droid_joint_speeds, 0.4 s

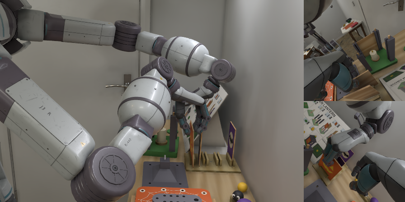R joints 52 21 -54 111 12 -94 48, 668 22 1019, 12 -10 -99, 99 12 10, 18, tips 21 39 153, 30 77 155, 6 77 155. L joints 93 23 -101 65 108 -106 -149, 701 143 986, 4 -1 -100, 98 -21 4, 10, tips 22 -42 153, 30 -73 155, 6 -72 155. Torso joints 561. Base. Camera 335 -972 1414, 17 95 -27, 98 -17 2

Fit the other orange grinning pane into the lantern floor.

[0.00, 0.00, 0.00, 0.00, 0.00, 0.00, 0.00, 0.85, 0.000, 0.000, 0.000, 0.000, 0.000, 0.000, 0.000, 0.000, 0.000, 0.00, -0.02, 0.00, -0.04, -0.01, -0.01, -0.02, 0.97, -0.002, 0.004, 0.000, 0.000, 0.010, 0.000, 0.000, 0.007, 0.000, 0.000, 0.000, 0.000, 0.000]
